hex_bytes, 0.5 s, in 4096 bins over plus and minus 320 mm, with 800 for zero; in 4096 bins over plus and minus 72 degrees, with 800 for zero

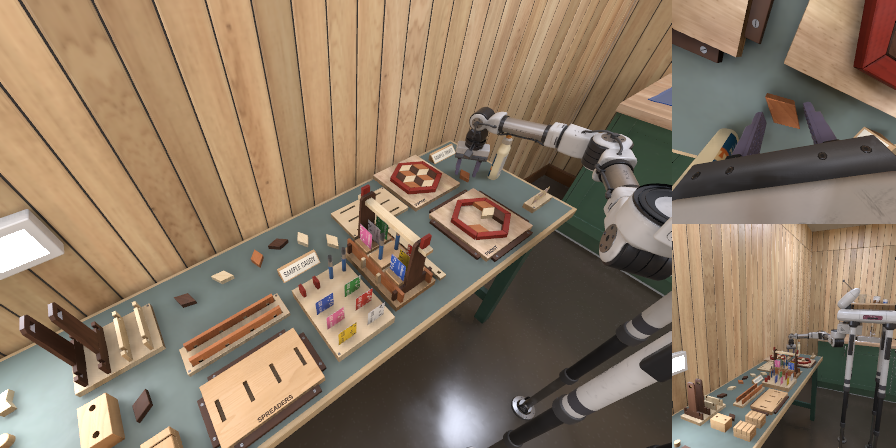R 475 782 1012, 0 100 0, -95 0 31, 53. Base. Camera 809, -3 72 69, 100 4 0

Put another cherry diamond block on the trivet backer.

801802806800800800C4E800800800
